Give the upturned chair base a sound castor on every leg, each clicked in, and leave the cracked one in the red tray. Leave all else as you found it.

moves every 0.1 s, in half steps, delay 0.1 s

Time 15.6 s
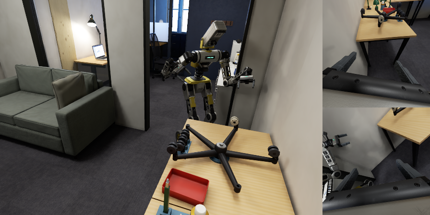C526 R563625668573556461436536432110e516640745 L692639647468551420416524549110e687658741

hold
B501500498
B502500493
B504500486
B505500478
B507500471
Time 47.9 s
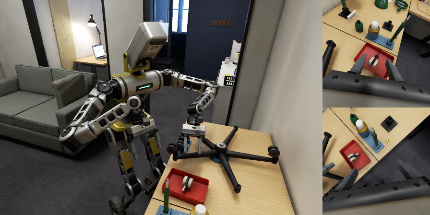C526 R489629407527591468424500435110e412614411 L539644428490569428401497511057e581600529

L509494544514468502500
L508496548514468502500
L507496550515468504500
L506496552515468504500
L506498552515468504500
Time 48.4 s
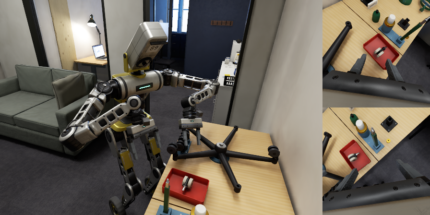C526 R489629407527591468424500435110e412614411 L542642442510579439403495477057e582598531

L506498552515468504500
L506496552516470502500
L506496552516470502500
L505498551515468504500
L505498549515470504500
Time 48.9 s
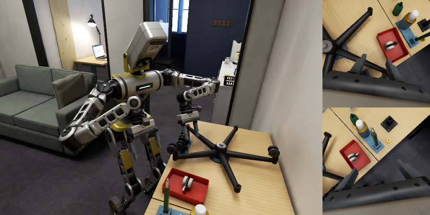C526 R489629407527591468424500435110e412614411 L544642456523587456414497449057e582595531

L503496540512476503500
L503496528508482502500
L502500515
L501500504502498501500
hold
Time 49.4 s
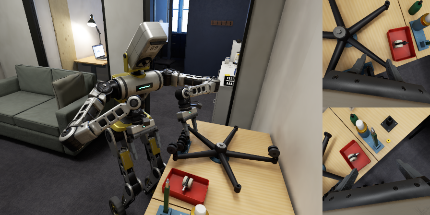C526 R489629407527591468424500435110e412614411 L544641464527590467424499435057e582594531

hold
B499500501
B499500508
B500500520
R502500501 B501500535
L502502501 B500500548
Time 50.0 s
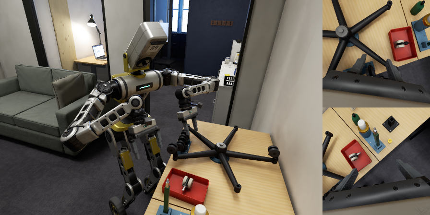C526 R491629408528591468425500433110e415614410 L546641466528590468426500433057e582594534

R502500501 B500500559
B500500566
R502500501 B500500571
B500500573
L499500502 B500500571
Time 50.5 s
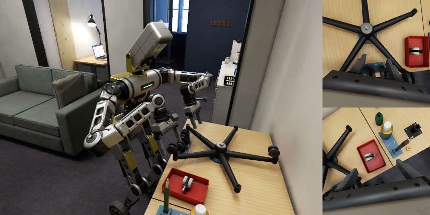C526 R518629418534591476442500418110e443614403 L557641487535591475442500418057e577594561

B500500566
B500500558
B500500548
B500500535
R498500499 L501498498 B500500521
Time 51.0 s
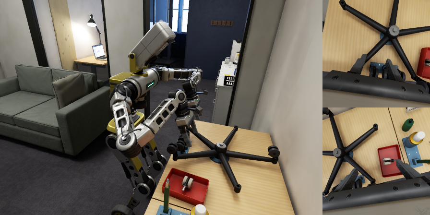C526 R541629435539591484463500407110e472614402 L564641511539591484463499407057e565594588

hold
R499500498 L499500498
R499500498
hold
hold
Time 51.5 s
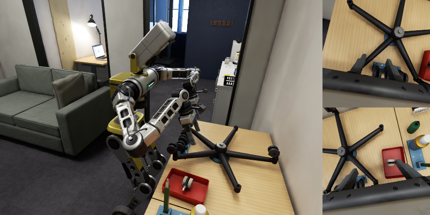C526 R544629437540591486466500406110e476614403 L564641514540591485466500406057e563594591

L478516498
L455534498
L445548497
L441558496
L443564497
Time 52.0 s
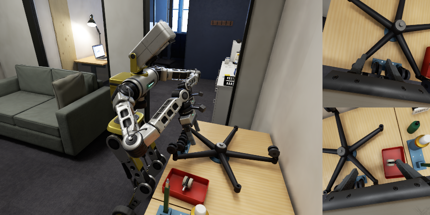C526 R544629438540591486466500406110e476614402 L556647514540591485466500406057e563598588

L449564498
L459556497
L468542497
L482522499
hold
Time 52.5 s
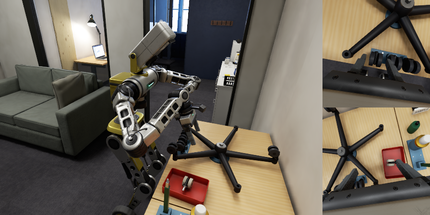C526 R544629438540591486466500406110e476614403 L544663513540590485467500406057e563609581

hold
hold
hold
L513524497
L524548494
L525554492502500501500
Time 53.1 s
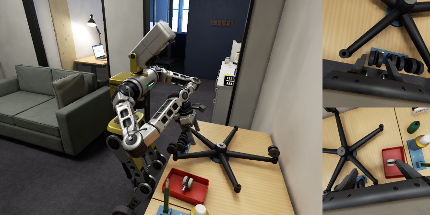C526 R544629438540591486466500406110e476614403 L545667513540591485466500406057e562610581

L521548493
L516538494
L514528495
L507514498
hold
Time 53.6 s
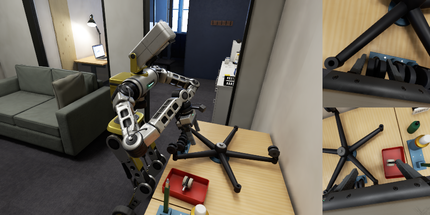C526 R544629438540591486466500406110e476614403 L549678511540591486466500406057e561614581

L500500500
L500500500500500500460
L500500500500500500460
L500500500500500500460
L499500502500500500490
L499500502500500500490
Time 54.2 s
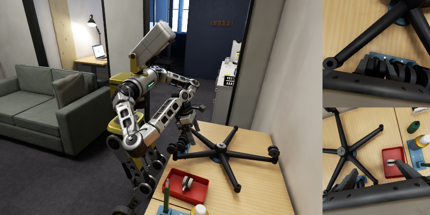C526 R544629437540591486466500406110e476614402 L549678511540591486466500406043e561615581

L499500502500500500490
hold
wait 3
L499472502
L501444504
L516424509
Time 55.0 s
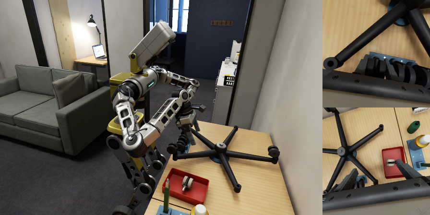C526 R544629437540591486466500406110e476614403 L549676511540591485466500406043e561614582

L534418512
L550418514
L561426519
L576452525500498500500
L590478529
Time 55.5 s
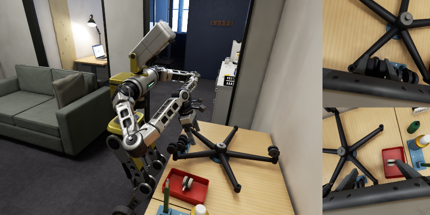C526 R544629438540591486466500406110e476614403 L559655515540591486466500406043e563601590

L597494531501498502500
L599500532
L597502531499498502500
L597504533500496500500
L597504531500496500500
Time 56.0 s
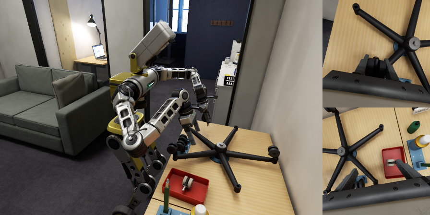C526 R544629438540591486466500406110e476614402 L585653523538592487468500405043e559597602

L597504531
L597502531502498501500
L597502533501498502500e505494489
L595502531499498502500e507496483
L591502530500498500500e508500477
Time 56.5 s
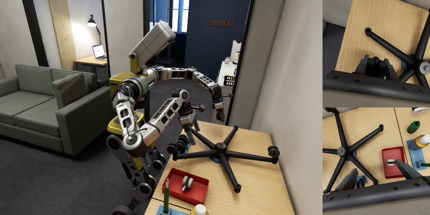C526 R544629438540591486466500406110e476614403 L612654531537592489470500404043e559596602

L575502523e509502475
L555502517500498500500e508502477
L528498510
L508498502
hold
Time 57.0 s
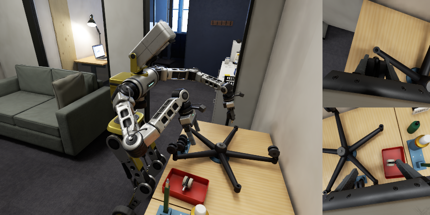C526 R544629438540591486466500406110e476614402 L630654537536593489472499404043e561597597

hold
hold
hold
L524506494
L547516488
L541526488
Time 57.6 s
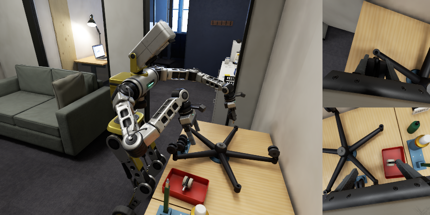C526 R544629438540591486466500406110e476614403 L633655536536593489472499404043e562597595

L521530493
L507530498501500498500
L500528500
L499518502
L499506502
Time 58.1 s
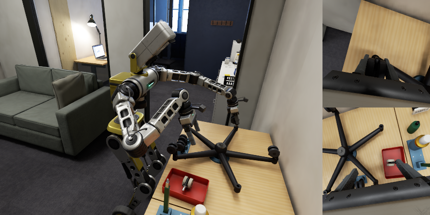C526 R544629438540591486466500406110e476614403 L637663535537592489472500404043e563601588

hold
hold
L499516502
L499532502
L499540502
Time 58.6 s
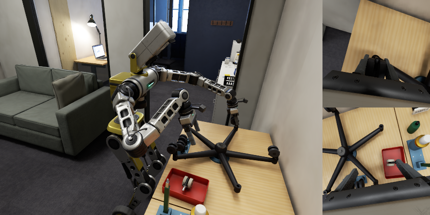C526 R544629438540591486466500406110e476614403 L637665535537592489472500404043e563602587

L499544502
L499546504
hold
hold
hold
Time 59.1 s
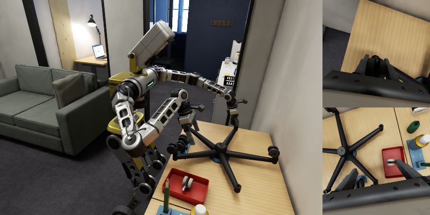C526 R543629438540590486466500406110e476614403 L637666534538592489472500404043e563603587

L499532504
L499516504
L499504502
L499494502
L499492502
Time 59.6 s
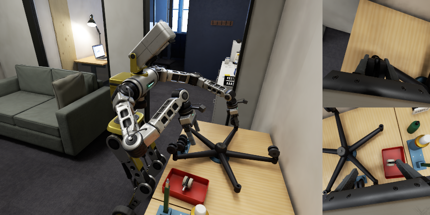C526 R544629437540591486466500406110e476614402 L637666534538592489472500404043e563603587

hold
hold
R496512530500500500460e510494501 L499492502501498502518
R492526560501500502460e526486505 L498486501501498502514
R490534580501500502461e539482511 L487466503e501476513
R490538589501500504500e550478516 L476440506501500502540e500462531
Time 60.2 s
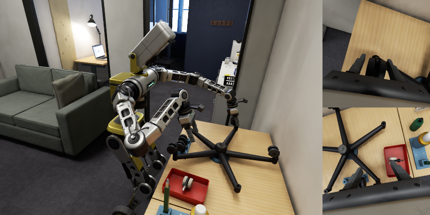C526 R543631444539591486466500406070e479613403 L637664535537592489472500404056e563602588

R489538592501498504500e560476523 L466418509499500502540
R488538594503498505500e565474528 L461410512499500502539
R488540594e569470536 L455410512
R489540592503500503500e570476546 L449414513
R488544590503500505500e566498554 L453428512
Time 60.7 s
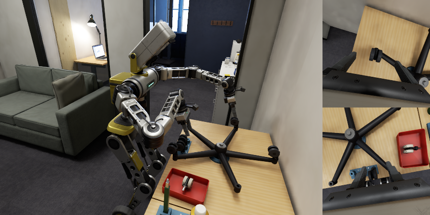C526 R541642469536592487467500406056e495606410 L628643537537592489472500404110e561592598

R489550586e561508563 L464446509
R491560578e553512562 L480470505
R493566571e542524559
R495560557
R495548540
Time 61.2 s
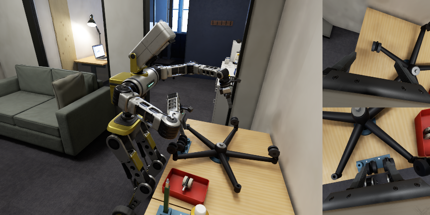C526 R538657491534593488467500406056e511608426 L620631540536593489472500404110e559587604

R496528522
hold
hold
hold
hold
R510524494
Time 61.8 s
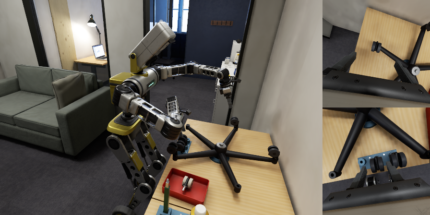C526 R538663497534593488467500406056e513613431 L620631540536593489472500404110e559587604

R519548491500502500500
R521556491
R519550493
R514540495
R509528496
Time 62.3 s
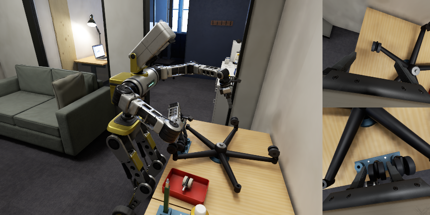C526 R542674495534593488466500406056e511617431 L620631540536593489472500404110e559587604

R505514497
R502504499
hold
R500500500500500500460
R500500500500500500460
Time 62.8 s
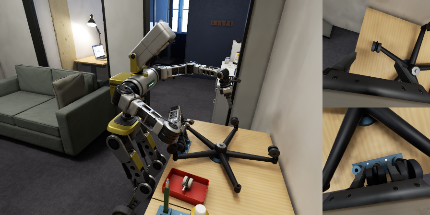C526 R543678494534593488466500406056e511618431 L620631540536593489472500404110e559587604

R500500500500500500460
R500500500500500500490
R500500500500500500490
R500500500500500500490
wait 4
R498474501
R497446503
R497426510
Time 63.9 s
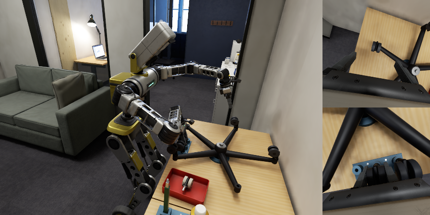C526 R543676494534593488466500406042e511618431 L620631540536593489472500404110e559587604

R499420518
R502418532499498502500e530458527
R502426546499494502500
R501452563499484502500
R500480575501472502500
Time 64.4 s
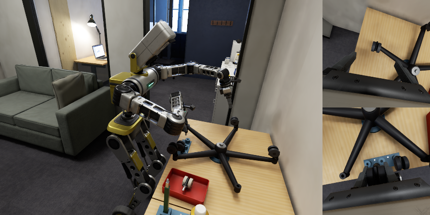C526 R543655501534593488468500405042e517608436 L620631540536593489472500404110e559587604

R502496584501466502500
R502502590501466502500
R502506592501468502500
R501506587501468502500
R501506573501472502500
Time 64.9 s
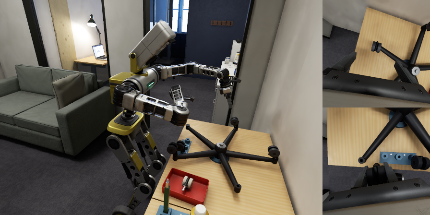C526 R543653524533594498496500400042e524607453 L620631540536593489472500404110e559587604

R500504554501480502500
R498502529500490500500
R500500508
hold
R500498500502500501500
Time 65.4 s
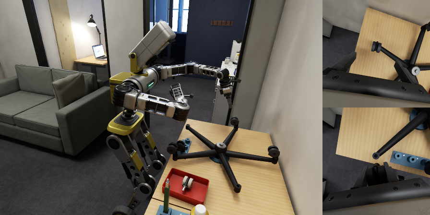C526 R543654536532595503512500401042e526606462 L620631540536593489472500404110e559587604

R500498500
R504500499
R526508503
R546516505
R540524505
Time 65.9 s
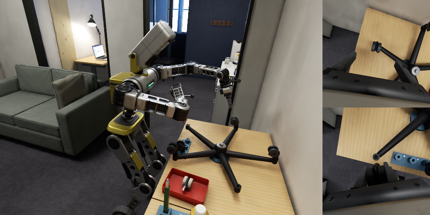C526 R546655536532595504512500401042e525607462 L620631540536593489472500404110e559587604

R522530502
R508530500
R502528501
R498516499
R498506499
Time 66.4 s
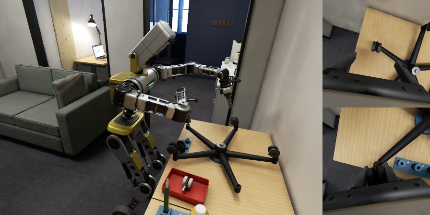C526 R552662537532595504512500401042e525610463 L620631540536593489472500404110e559587604

hold
hold
R500512500
R500524500
R498530499
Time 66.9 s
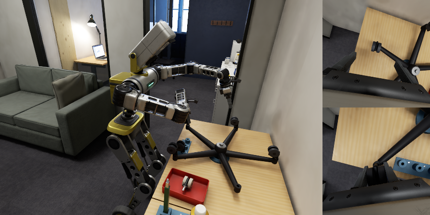C526 R552664537532595504512500401042e525610463 L620631540536593489472500404110e559587604

R498532499
R498534499
hold
hold
R498512499
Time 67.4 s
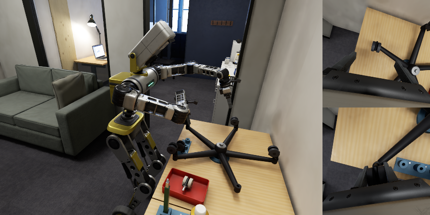C526 R552666537532594504512500401042e524611463 L620631539536593489472500404110e559587604

R498494499
R498490499
hold
hold
hold
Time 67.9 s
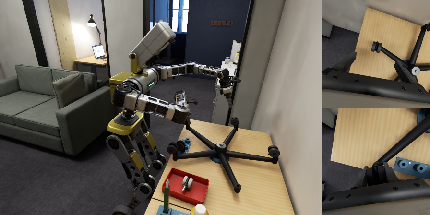C526 R552666537532595504512500401042e525611463 L621631540536593489472500404110e559587604

R498490501499500502518
hold
R498494499
hold
R499496498500500500496
R490470497
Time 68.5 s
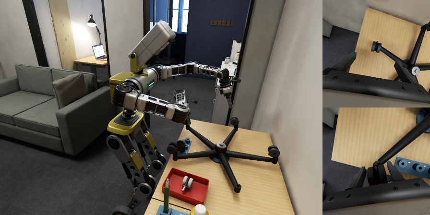C526 R552664537532595504512500401060e525610463 L620631540536593489472500404110e559587604

R483442495
R475430485500504500500
R472432467500508500500
R471456438499516496500
R474484416498524493500
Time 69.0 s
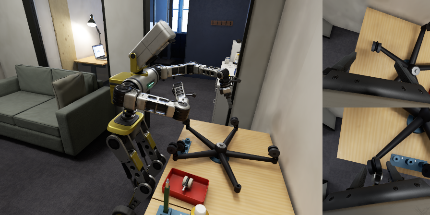C526 R547650533532595503509500400056e526604459 L620631540536593489472500404110e559587604

R474498406498528493500
R475502404500530494500e480488424
R475506402500530494500e476474423
R475506402497528495500e470482421
R475512404497528495500e463500430
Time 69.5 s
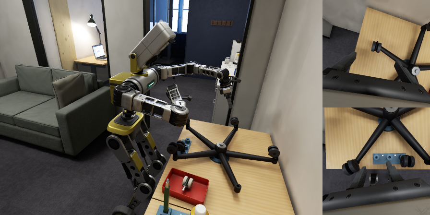C526 R539648508538592494484500401056e521601440 L620631540536593489472500404110e559587604

R474524408500526494500e455510429
R477544419499516496500
R479558432
R485558448
R489548464
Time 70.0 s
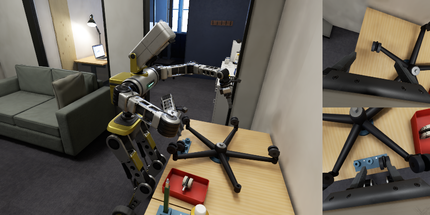C526 R533657485540590486467500406056e508604421 L620631540536593489472500404110e559587604

R495528480
R498508493
hold
hold
R511522497
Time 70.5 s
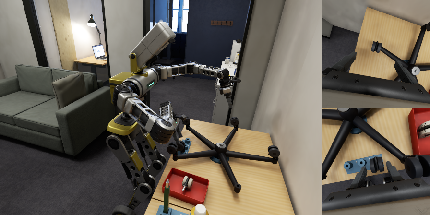C526 R531664480540591486467500406056e503607416 L620631540536593489472500404110e559587604

R523546492500502500500
R526554489
R523550492
R516538494
R512526495
